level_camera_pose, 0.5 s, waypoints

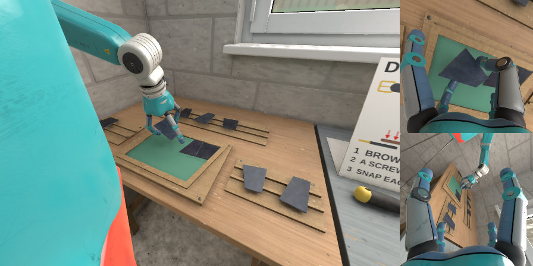R 262 107 -9, -84 7 55, 51 -27 82, 126, tips 0 -73 123, 72 0 123, 0 72 123, -72 0 123. L -103 251 403, 9 96 25, 76 -22 60, 48, tips 0 30 123, 82 0 118, 0 -31 123, -81 0 119. Base. Head 54 34. Camera 313, 0 57 82, 100 0 0
R566527248416507555551473582126t500500500i500500500m500500500r500500500 L474563351509596525576478560048t500500500i500500500m500500500r500500500 B500500500 E500500

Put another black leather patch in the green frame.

L481565349506599513599496486033t500494498m500508498
